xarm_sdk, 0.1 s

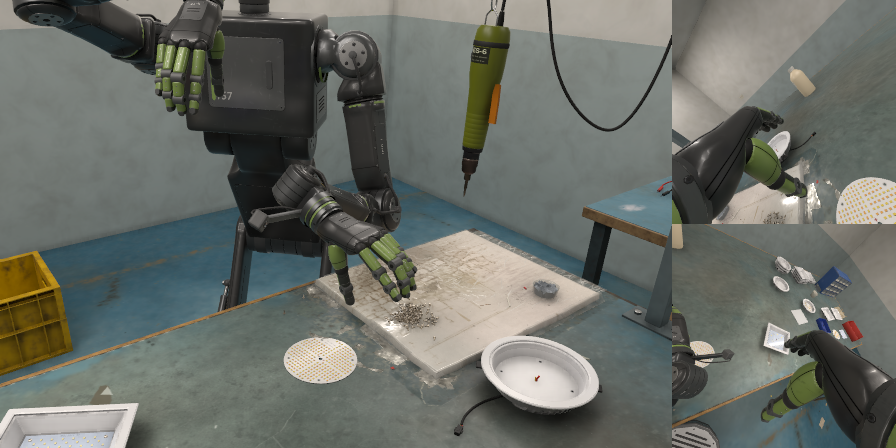R 424 44 406, 0 0 -100, 100 0 0, 96, tips 15 -12 123, 21 106 124, 4 106 125, -13 107 122, -28 104 102. L 493 317 135, 26 44 -86, -55 -66 -51, 96, tips 15 12 123, 21 -105 124, 4 -106 125, -12 -106 122, -28 -104 102. Camera 1239 382 591, -90 -15 -41, -17 99 2
right.set_servo_cartesian([424.1, 44.2, 406.0, -179.9, 0.1, 90.0])
right.set_gripper_position(850)
right.move_thumb(14.9, -12.0, 123.1)
right.move_index(21.1, 105.6, 124.2)
right.move_middle(3.9, 106.3, 125.3)
right.move_ring(-12.6, 106.7, 121.6)
right.move_little(-28.2, 104.3, 102.2)
left.set_servo_cartesian([492.6, 317.0, 134.6, -149.6, 3.7, -37.4])
left.set_gripper_position(850)
left.move_thumb(15.5, 11.9, 122.7)
left.move_index(20.7, -105.3, 124.3)
left.move_middle(3.5, -105.8, 125.3)
left.move_ring(-12.5, -106.4, 121.6)
left.move_little(-28.4, -104.0, 102.4)

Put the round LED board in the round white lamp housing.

right.set_servo_cartesian([424.3, 44.5, 406.0, -179.9, 0.1, 90.0])
left.set_servo_cartesian([516.8, 298.1, 99.5, -151.0, 1.5, -46.3])
left.move_thumb(15.5, 12.0, 122.6)
left.move_index(20.8, -105.3, 124.2)
left.move_middle(3.7, -105.6, 125.6)
left.move_ring(-12.4, -106.6, 121.5)
left.move_little(-28.5, -104.4, 102.0)
